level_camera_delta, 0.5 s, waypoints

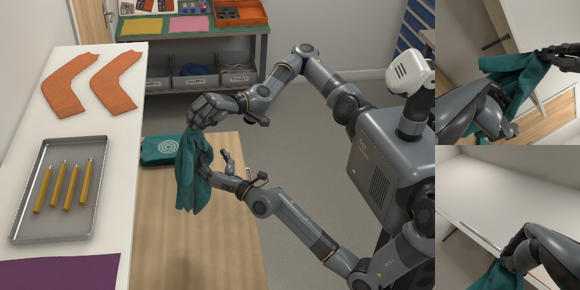R -73 723 960, -76 51 -41, -45 -86 -24, 0, tips 14 37 124, 24 48 124, 6 52 125, -13 48 121. L -26 879 1018, -25 -22 94, 97 0 25, 45, tips 17 -16 124, 26 -78 125, 6 -77 125, -15 -78 121. Base. Camera 1273, -1 64 77, 100 2 0

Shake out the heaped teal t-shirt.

R500500500t508539479i498478488m500489494r500499500 L500500500500500500501t500500500i500500500r500500500
